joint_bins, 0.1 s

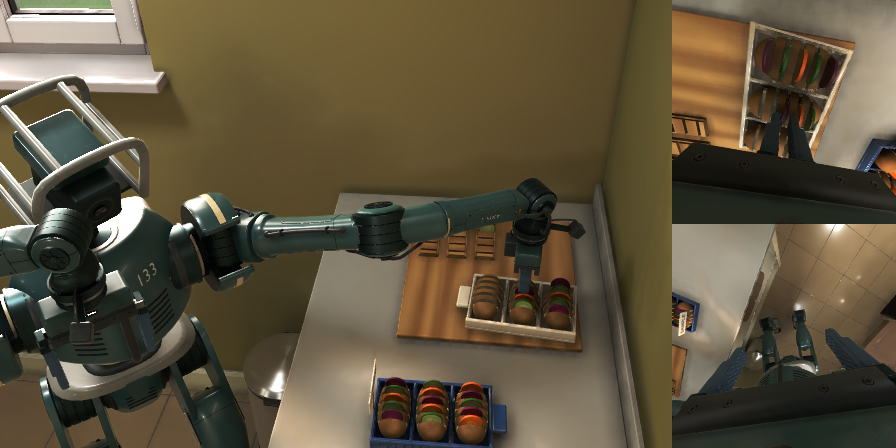R joints 152 18 -110 85 -33 100 -119, 348 -57 377, 0 0 -100, 0 -100 0, 110. L joints 109 37 102 49 62 82 -38, 323 729 90, -1 1 -100, 71 -70 -1, 12. Torso joints 340. Base. Camera 1137 -95 1136, -70 36 -62, 50 86 -7

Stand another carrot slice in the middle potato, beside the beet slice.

128 128 128 128 128 128 128 255 134 127 123 137 126 128 120 28 128 128 128 128
